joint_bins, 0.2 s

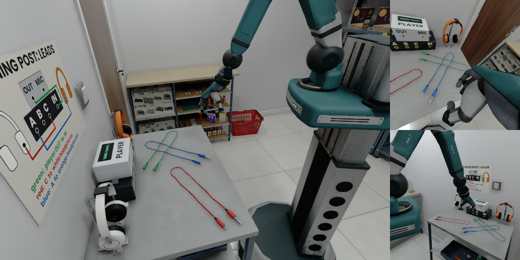R joints -1 20 137 -1 35, 461 38 207, -13 34 -93, 85 -44 -28, 25, tips 16 19 107, 17 74 108, 6 44 74. Torso joints 809. Base. Camera 399 809 594, 15 -84 -51, -99 -15 -4

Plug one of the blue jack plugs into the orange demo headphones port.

128 129 127 128 128 68 128 128 128 128 128 128 128 128 128 128 129 128 128
